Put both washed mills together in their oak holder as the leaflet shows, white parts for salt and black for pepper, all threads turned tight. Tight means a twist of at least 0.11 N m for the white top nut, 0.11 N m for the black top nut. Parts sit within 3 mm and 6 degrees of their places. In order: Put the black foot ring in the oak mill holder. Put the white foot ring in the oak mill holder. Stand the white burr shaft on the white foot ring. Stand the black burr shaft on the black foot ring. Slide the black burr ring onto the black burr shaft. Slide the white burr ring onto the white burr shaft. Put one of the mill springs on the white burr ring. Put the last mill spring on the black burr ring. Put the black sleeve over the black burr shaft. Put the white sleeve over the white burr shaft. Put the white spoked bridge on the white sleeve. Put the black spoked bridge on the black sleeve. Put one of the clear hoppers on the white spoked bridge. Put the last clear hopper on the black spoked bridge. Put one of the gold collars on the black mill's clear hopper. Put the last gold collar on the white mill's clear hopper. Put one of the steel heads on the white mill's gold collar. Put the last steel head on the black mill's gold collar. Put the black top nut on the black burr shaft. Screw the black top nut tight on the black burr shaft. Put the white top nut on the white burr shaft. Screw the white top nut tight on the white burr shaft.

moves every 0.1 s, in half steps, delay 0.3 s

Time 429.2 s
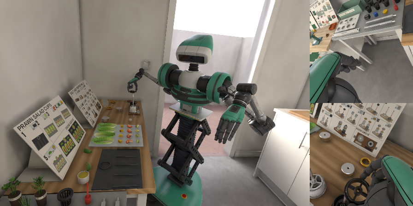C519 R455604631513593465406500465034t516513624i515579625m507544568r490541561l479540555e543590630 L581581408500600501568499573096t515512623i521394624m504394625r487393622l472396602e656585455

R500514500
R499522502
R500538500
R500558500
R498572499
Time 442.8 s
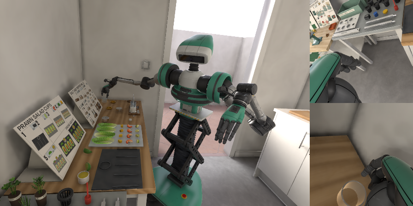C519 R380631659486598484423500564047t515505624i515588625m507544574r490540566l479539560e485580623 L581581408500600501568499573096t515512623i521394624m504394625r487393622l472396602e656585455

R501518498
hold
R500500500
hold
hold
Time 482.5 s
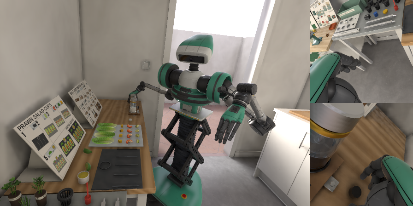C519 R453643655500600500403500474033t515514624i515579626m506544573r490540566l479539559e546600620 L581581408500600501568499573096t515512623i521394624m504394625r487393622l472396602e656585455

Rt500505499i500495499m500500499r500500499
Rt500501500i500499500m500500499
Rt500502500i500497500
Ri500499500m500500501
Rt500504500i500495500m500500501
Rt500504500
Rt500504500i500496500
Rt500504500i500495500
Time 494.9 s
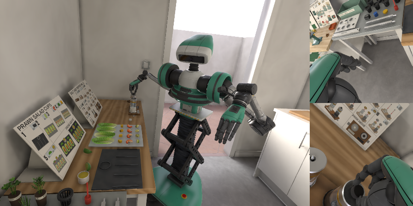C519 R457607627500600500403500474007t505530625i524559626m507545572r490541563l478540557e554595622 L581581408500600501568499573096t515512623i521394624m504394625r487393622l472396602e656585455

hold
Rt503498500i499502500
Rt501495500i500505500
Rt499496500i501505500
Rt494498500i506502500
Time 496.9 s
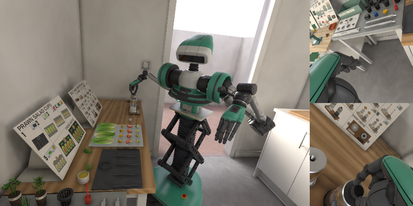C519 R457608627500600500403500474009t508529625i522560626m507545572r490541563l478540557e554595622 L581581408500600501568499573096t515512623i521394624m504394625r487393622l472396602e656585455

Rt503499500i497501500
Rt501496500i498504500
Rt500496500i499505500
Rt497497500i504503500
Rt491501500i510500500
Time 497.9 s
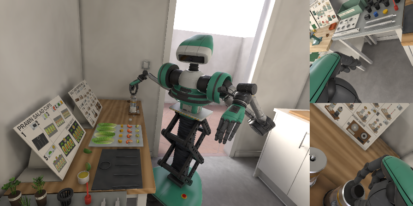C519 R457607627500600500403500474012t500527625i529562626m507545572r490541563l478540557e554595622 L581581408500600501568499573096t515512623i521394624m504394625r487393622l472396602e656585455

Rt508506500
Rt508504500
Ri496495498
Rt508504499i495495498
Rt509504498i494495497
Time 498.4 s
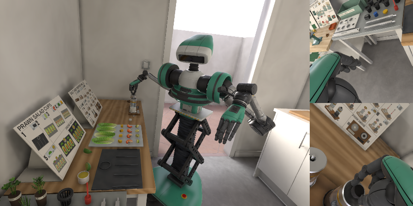C519 R457607627500600500403500474003t502533625i528557626m507545572r490541563l478540557e554595622 L581581408500600501568499573096t515512623i521394624m504394625r487393622l472396602e656585455

Rt510505498i494495497
Rt510506498i494495497
Rt510507498i495494498
Ri496493498
Rt504500500i497501500
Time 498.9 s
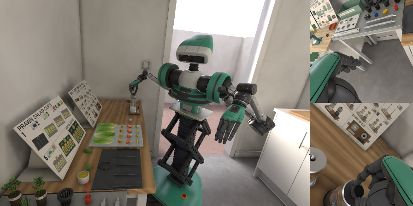C519 R457608627500600500403500474010t509528625i521561626m507545572r490541563l478540557e554595622 L581581408500600501568499573096t515512623i521394624m504394625r487393622l472396602e656585455

Rt502498500i498503500
Rt501496500i499505500
Rt499497500i502504500
Rt493499500i507501500
Rt487503500i512497500
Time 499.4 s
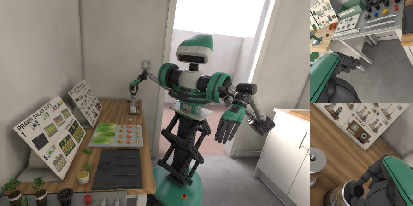C519 R457607627500600500403500474015t514525625i515565626m507545572r490541563l478540557e554595622 L581581408500600501568499573096t515512623i521394624m504394625r487393622l472396602e656585455

Rt485507500i513493500
Rt491508500i509492500
Rt499509500i502492499
Rt506510499i496491498
Rt508509499i494491497
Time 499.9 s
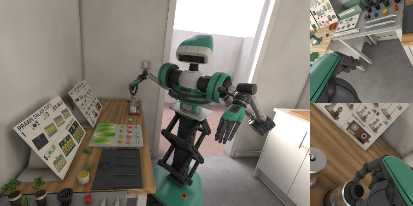C519 R457607627500600500403500474010t499528625i531561626m507545572r490541563l478540557e554595622 L581581408500600501568499573096t515512623i521394624m504394625r487393622l472396602e656585455

Rt508505500i495494499
Rt508503500
Rt508503500i495495498
Rt509504499i494495497
Rt510505498i494496497
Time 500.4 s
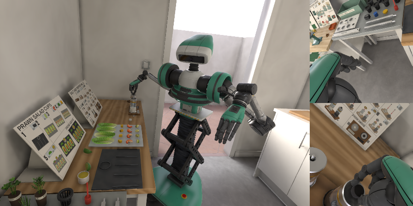C519 R457607627500600500403500474003t502533625i528557626m507545572r490541563l478540557e554595622 L581581408500600501568499573096t515512623i521394624m504394625r487393622l472396602e656585455

Rt510506498i494495497
Rt510507498i495494498
Rt509508498i495493498
Ri497493498
Rt502499500i497502500
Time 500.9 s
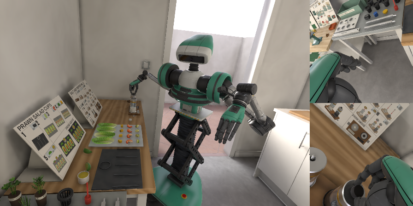C519 R457608627500600500403500474010t510528625i520561626m507545572r490541563l478540557e554595622 L581581408500600501568499573096t515512623i521394624m504394625r487393622l472396602e656585455

Rt501496500i499504500
Rt500496500i501505500
Rt495497500i505503500
R500500500t489501500i510499500
Rt485506500i513494500
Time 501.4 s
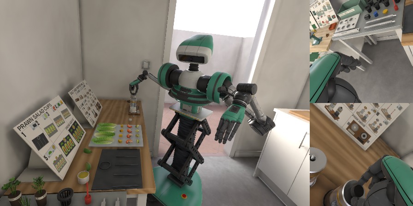C519 R457607627500600500403500474016t514524625i516565626m507545572r490541563l478540557e554595622 L581581408500600501568499573096t515512623i521394624m504394625r487393622l472396602e656585455

Rt488508499i511493499
Rt496509499i505492499
Rt504509500i498492499
Rt507509500i494490498
Rt508505500i495493498
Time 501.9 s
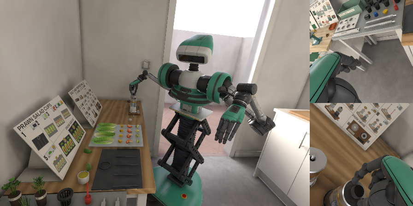C519 R457608627500600500403500474007t498530625i531559625m507545572r490541563l478540557e554595622 L581581408500600501568499573096t515512623i521394624m504394625r487393622l472396602e656585455

Rt508504500
Ri496495498
Rt509504499i495496498
Rt510504499i494496498
Rt510505498i493495497
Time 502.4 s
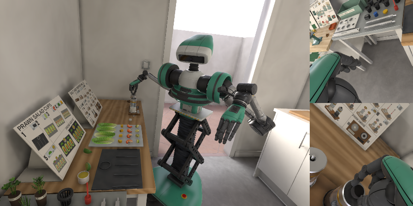C519 R457608627500600500403500474003t502532625i528556626m507545572r490541563l478540557e554595622 L581581408500600501568499573096t515512623i521394624m504394625r487393622l472396602e656585455

Rt510506498i493495497
Rt509507498
Rt508508498i496493498
Rt503500500i497501500
Rt502497500i499504500
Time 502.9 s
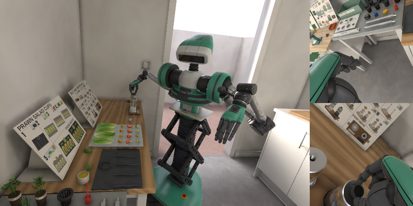C519 R457608627500600500403500474011t511527625i518561625m507545572r490541563l478540557e554595622 L581581408500600501568499573096t515512623i521394624m504394625r487393622l472396602e656585455

Rt501495500i500505500
Rt498497500i503503500
Rt491500500i508500500
Rt487505500i513496500
Rt486508500i513493500
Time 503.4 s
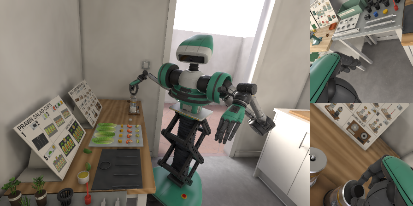C519 R457608627500600500403500474017t514524625i516566626m507545572r490541563l478540557e554595622 L581581408500600501568499573096t515512623i521394624m504394625r487393622l472396602e656585455

Rt492508500i507493500
Rt500508500i500492499
Rt507509499i495491498
Rt508509499i494491498
Rt508505500i496494499
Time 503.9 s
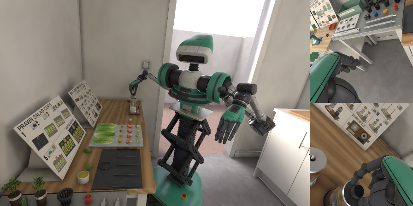C519 R457608627500600500403500474005t499531625i530558626m507545572r490541563l478540557e554595622 L581581408500600501568499573096t515512623i521394624m504394625r487393622l472396602e656585455

Rt508504500i496495498
Rt508503500i495495498
Rt509504499i494495497
Rt510504498i494495497
Rt511506498i494495497
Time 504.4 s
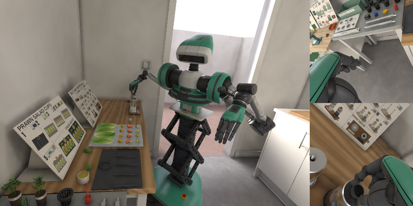C519 R457607627500600500403500474005t503532625i527558626m507545572r490541563l478540557e554595622 L581581408500600501568499573096t515512623i521394624m504394625r487393622l472396602e656585455

Rt510507498i494494498
Rt509508498
Ri497493498
Rt502498500i498502500
Rt501495500i499505500
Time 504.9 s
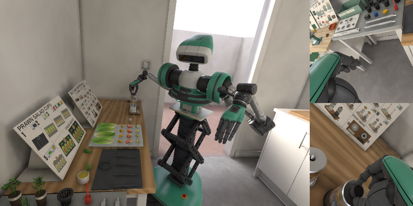C519 R457608627500600500403500474011t512527625i517562626m507545572r490541563l478540557e554595622 L581581408500600501568499573096t515512623i521394624m504394625r487393622l472396602e656585455

Rt499496500i501505500
Rt494498500i506502500
Rt488503500i512498500
Rt486507500i514494500
Rt490508500i510492500
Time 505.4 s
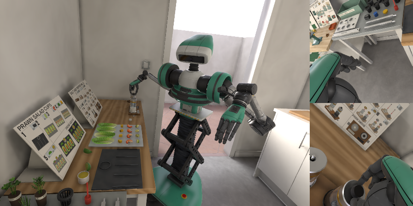C519 R457608627500600500403500474018t513523625i517566626m507545572r490541563l478540557e554595622 L581581408500600501568499573096t515512623i521394624m504394625r487393622l472396602e656585455

Rt497508500i503492499
Rt504509499i496491498
Rt508510499i494491497
Rt508505500i495494499
Rt508504500i496495498
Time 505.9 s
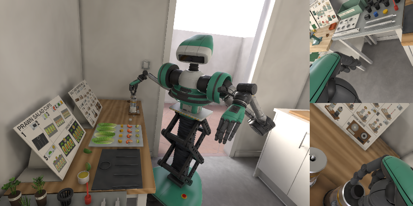C519 R457608627500600500403500474003t500533625i530556625m507545572r490541563l478540557e554595622 L581581408500600501568499573096t515512623i521394624m504394625r487393622l472396602e656585455

Rt508503500i495495498
Rt509504499i495495497
Rt509505499i494495498
Rt510505498i494495497
Rt510506498i494494498
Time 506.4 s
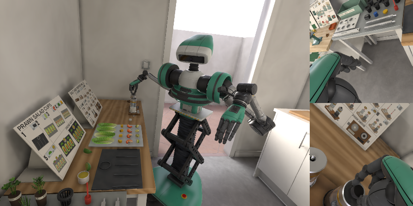C519 R457608627500600500403500474006t504531625i525558626m507545572r490541563l478540557e554595622 L581581408500600501568499573096t515512623i521394624m504394625r487393622l472396602e656585455

Rt509508498i495494498
Rt508509498
Rt503499500i498501500
Rt501496500i499504500
Rt500496500i500505500
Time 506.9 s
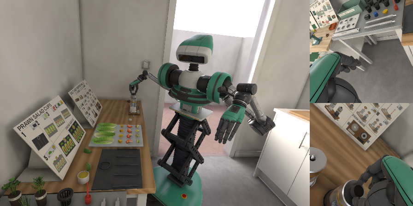C519 R457608627500600500403500474011t512527625i517562626m507545572r490541563l478540557e554595622 L581581408500600501568499573096t515512623i521394624m504394625r487393622l472396602e656585455

Rt497497500i504503500
Rt490501500i509500500
Rt486505500i513495500
Rt487508499i512493499
Rt494508499i506492499
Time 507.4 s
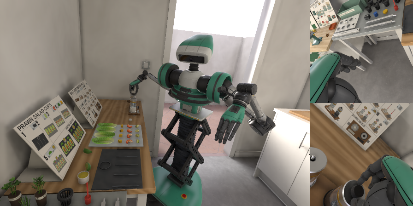C519 R457608627500600500403500474018t510523625i520566626m507545572r490541563l478540557e554595622 L581581408500600501568499573096t515512623i521394624m504394625r487393622l472396602e656585455

Rt502509500i499492499
Rt507509500i495491499
Rt509506500i495493498
hold
Rt508504500i496495498
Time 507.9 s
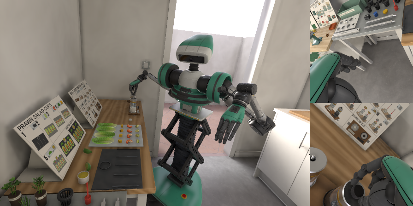C519 R457608627500600500403500474003t500533625i530556625m507545572r490541563l478540557e554595622 L581581408500600501568499573096t515512623i521394624m504394625r487393622l472396602e656585455

Rt508504499i495495498
Rt509504499i494496498
Rt510505498i493496497
Rt510506498i493495497
Rt509507498i494494497
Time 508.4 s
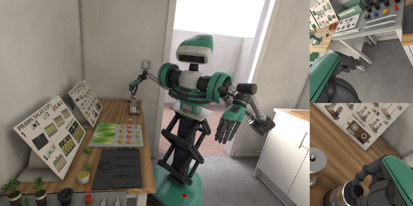C519 R457608627500600500403500474006t504531625i526558626m507545572r490541563l478540557e554595622 L581581408500600501568499573096t515512623i521394624m504394625r487393622l472396602e656585455

Rt508508498i496493498
Rt504500500i497501500
Rt502498500i499503500
Rt501495500i500505500
Rt499496500i502504500
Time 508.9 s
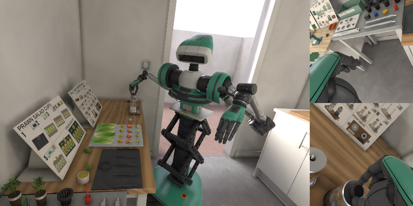C519 R457608627500600500403500474012t513527625i516562626m507545572r490541563l478540557e554595622 L581581408500600501568499573096t515512623i521394624m504394625r487393622l472396602e656585455

R500500500t493499500i507501500
Rt487504500i512496500
Rt486508500i513493500
Rt491508500i509492500
Rt499509499i502492499
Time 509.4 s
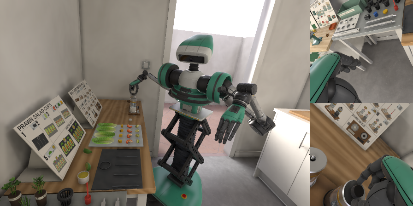C519 R457608627500600500403500474017t507524625i523565626m507545572r490541563l478540557e554595622 L581581408500600501568499573096t515512623i521394624m504394625r487393622l472396602e656585455

Rt506509499i496491498
Rt508509499i494491498
Rt508504500i495494499
Ri495495498
Rt508503500i495495498
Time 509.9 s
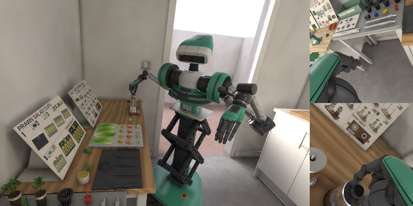C519 R457608627500600500403500474002t501534625i529556625m507545572r490541563l478540557e554595622 L581581408500600501568499573096t515512623i521394624m504394625r487393622l472396602e656585455

Rt509504499i495496497
Rt510505499i494496498
Rt510506498i494495497
Rt510507498i494494498
Rt509508498i495493498
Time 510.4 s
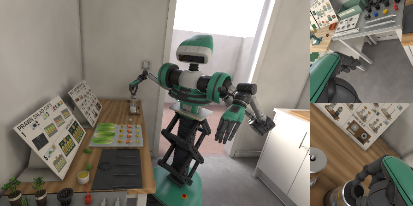C519 R457608627500600500403500474008t506530625i524559626m507545572r490541563l478540557e554595622 L581581408500600501568499573096t515512623i521394624m504394625r487393622l472396602e656585455

Ri497493498
Rt503499500i498502500
Rt501496500i499504500
Rt500495500i501505500
Rt495497500i505503500
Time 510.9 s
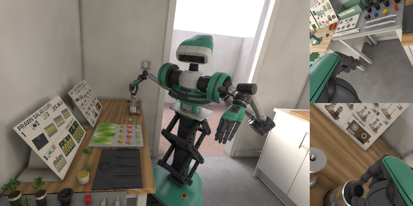C519 R457608627500600500403500474012t514527625i516562626m507545572r490541563l478540557e554595622 L581581408500600501568499573096t515512623i521394624m504394625r487393622l472396602e656585455

Rt489501500i510499500
Rt485506500i513494500
Rt488508499i511492499
Rt496509499i505492499
Rt503509499i498492498
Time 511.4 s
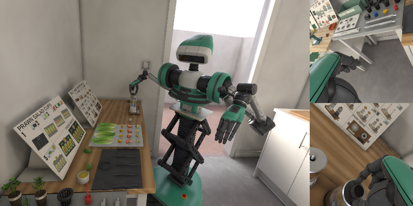C519 R457608627500600500403500474015t504524626i525564626m507545572r490541563l478540557e554595622 L581581408500600501568499573096t515512623i521394624m504394625r487393622l472396602e656585455

Rt507510500i494491498
Rt508506501
Rt508504500i496495499
Rt509504499i496495498
Rt509504499i495495498
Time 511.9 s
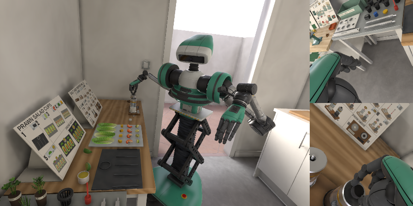C519 R457608627500600500403500474002t500534625i528556625m507545572r490541563l478540557e554595622 L581581408500600501568499573096t515512623i521394624m504394625r487393622l472396602e656585455

Rt509504499i494495498
Rt510505499i494495498
Rt510506498i494495497
Rt510508498i495494497
Ri496493498
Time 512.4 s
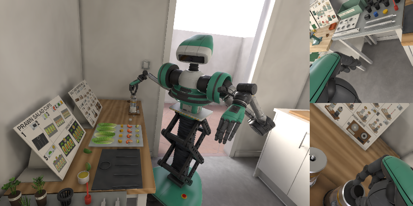C519 R457608627500600500403500474009t507529625i523559626m507545572r490541563l478540557e554595622 L581581408500600501568499573096t515512623i521394624m504394625r487393622l472396602e656585455

Rt504500500i497501500
Rt501497500i498504500
Rt501495500i500505500
Rt498497500i503503500
Rt492500500i508500500
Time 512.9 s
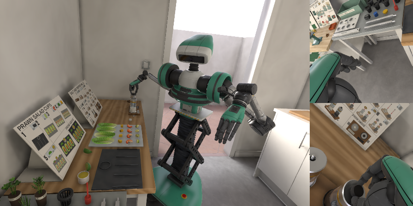C519 R457608627500600500403500474013t514526625i516563626m507545572r490541563l478540557e554595622 L581581408500600501568499573096t515512623i521394624m504394625r487393622l472396602e656585455

Rt486505500i512496500
Rt486508500i513493500
Rt492508499i507493499
Rt500508500i500492499
Rt506509499i495491498
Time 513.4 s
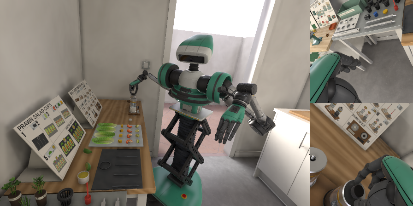C519 R457608627500600500403500474012t501527625i528563626m507545572r490541563l478540557e554595622 L581581408500600501568499573096t515512623i521394624m504394625r487393622l472396602e656585455

Rt508509499i494491498
Rt508505500i496494499
Rt508503500i496495498
Rt509503500i495495498
Rt509504499i494496497
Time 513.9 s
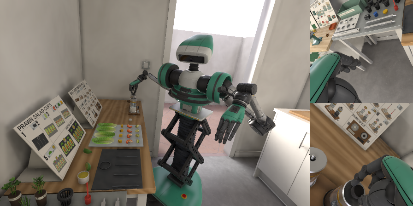C519 R457608627500600500403500474002t501534625i528556626m507545572r490541563l478540557e554595622 L581581408500600501568499573096t515512623i521394624m504394625r487393622l472396602e656585455

Rt510505498i494495497
Rt510506498i494495497
Rt510507498i495494498
Rt509508498i496493498
hold
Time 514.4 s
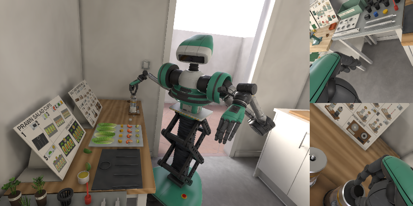C519 R457608627500600500403500474010t508528625i521560626m507545572r490541563l478540557e554595622 L581581408500600501568499573096t515512623i521394624m504394625r487393622l472396602e656585455

Rt502498500i498502500
Rt501495500i499505500
Rt499496500i500505500
Rt494498500i506502500
Rt488503500i511498500
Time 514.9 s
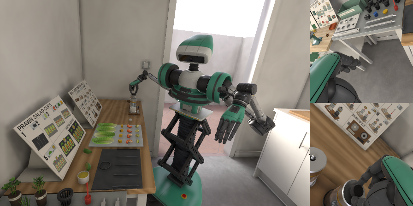C519 R457608627500600500403500474013t514526625i516563626m507545572r490541563l478540557e554595622 L581581408500600501568499573096t515512623i521394624m504394625r487393622l472396602e656585455

Rt486507500i514493500
Rt490508500i510492500
Rt497508500i503492499
Rt504509499i496491498
Rt508510499i494491497
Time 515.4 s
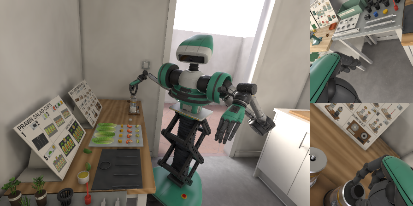C519 R457608627500600500403500474010t499528625i530561626m507545572r490541563l478540557e554595622 L581581408500600501568499573096t515512623i521394624m504394625r487393622l472396602e656585455

Rt508505500i495494499
Rt508504500i496495498
Rt508503500i495495498
Rt509504499i495495497
Rt510505499i495495498
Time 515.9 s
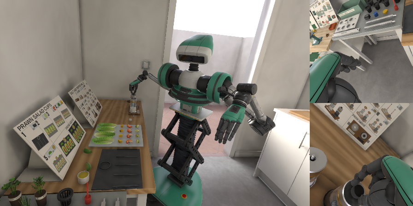C519 R457608627500600500403500474003t502533625i527557626m507545572r490541563l478540557e554595622 L581581408500600501568499573096t515512623i521394624m504394625r487393622l472396602e656585455

Rt510506498i494495497
Rt510506498i494494498
Rt509507498i494494498
Rt508508498
Rt503499500i498501500
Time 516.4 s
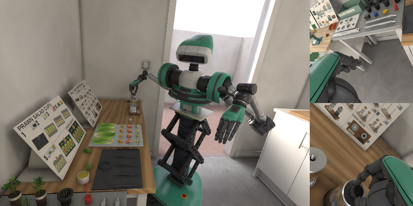C519 R457608627500600500403500474010t508528625i521560626m507545572r490541563l478540557e554595622 L581581408500600501568499573096t515512623i521394624m504394625r487393622l472396602e656585455

Rt501496500i499504500
Rt500496500i500505500
Rt497497500i504503500
R500500500t491501500i510500500
Rt486505500i513495500
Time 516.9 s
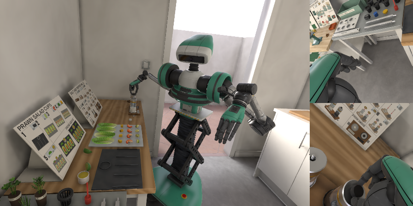C519 R457608627500600500403500474016t514524625i515565626m507545572r490541563l478540557e554595622 L581581408500600501568499573096t515512623i521394624m504394625r487393622l472396602e656585455

Rt486508500i512493500
Rt494508499i506492499
Rt502509499i499492498
Rt507510500i494491498
Rt508506500
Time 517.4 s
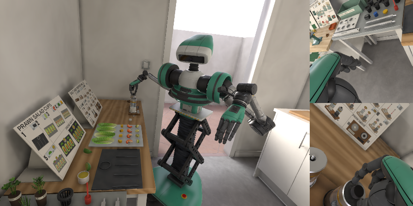C519 R457608627500600500403500474010t499528625i530561626m507545572r490541563l478540557e554595622 L581581408500600501568499573096t515512623i521394624m504394625r487393622l472396602e656585455

hold
Rt508504500i496495498
Rt509504499i495495497
Rt509504499i494495497
Rt510505498i494495497
